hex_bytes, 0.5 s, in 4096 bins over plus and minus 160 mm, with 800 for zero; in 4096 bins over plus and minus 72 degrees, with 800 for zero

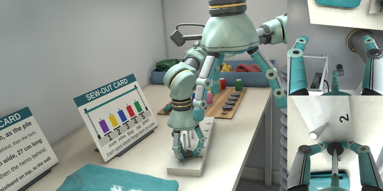R 80 467 874, 0 100 0, 43 0 -90, 39, tips 0 -28 146, 24 14 146, -24 14 146. L 135 185 523, 0 100 0, -13 0 99, 142, tips 0 82 147, 71 -41 147, -71 -41 147. Camera 506, -3 29 96, 99 11 0

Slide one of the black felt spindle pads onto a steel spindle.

8047FD5FD800800800A9D80078D81088F85A827780844823800800800800800800000800800800800800800800800800
